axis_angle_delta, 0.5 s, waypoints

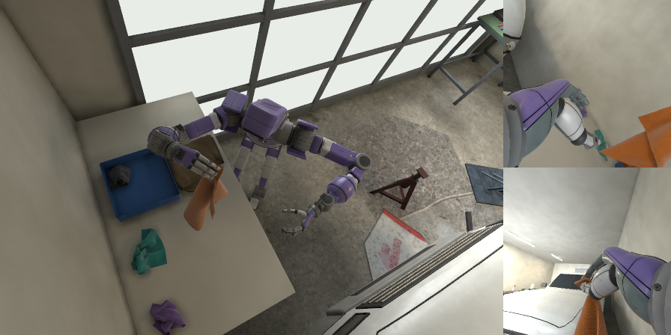R 549 -102 637, 2 93 -36, 46 31 83, 0, tips 17 45 122, 22 61 126, 4 56 125, -13 53 122. L 498 218 290, 25 -96 -8, -97 -25 0, 67, tips 15 -6 124, 21 -88 126, 4 -88 125, -13 -88 122. Base. Camera 955 26 1469, -48 -2 -87, -31 94 15

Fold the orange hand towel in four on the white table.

right position: 0.8 -0.2 -1.5; rotation: -0.03 1.00 0.02 16.4; thumb: 0.1 1.7 -0.8; index: -0.1 -1.7 -0.7; middle: 0.1 -0.5 -0.2; ring: 0.0 0.0 0.0
left position: 0.0 0.0 0.0; gripper: 6.7; thumb: 0.0 0.0 0.0; index: 0.0 0.0 0.0; middle: 0.0 0.0 0.0; ring: 0.0 0.0 0.0
